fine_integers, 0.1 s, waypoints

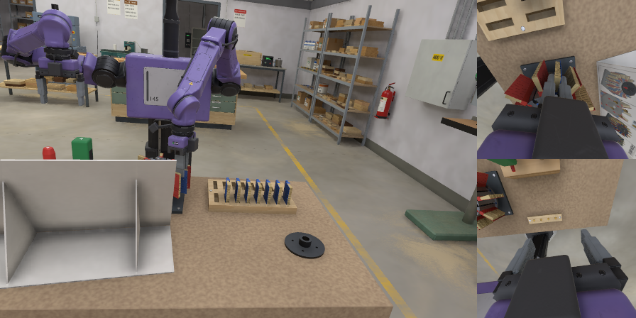R 370 -318 289, 0 0 -100, 0 -100 0, 94. L 513 46 120, 0 0 -100, 90 -43 0, 11. Base. Camera 1401 19 515, -91 21 -36, 18 98 10
36951,-31768,28912,-31406,-33,-43,9400,51265,4622,11953,-26530,-16752,24,1102,0,0,0

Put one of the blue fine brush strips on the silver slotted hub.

36965,-31745,28907,-31407,-34,-42,9400,51264,4618,11872,-26628,-16694,13,2102,3,-7,-2
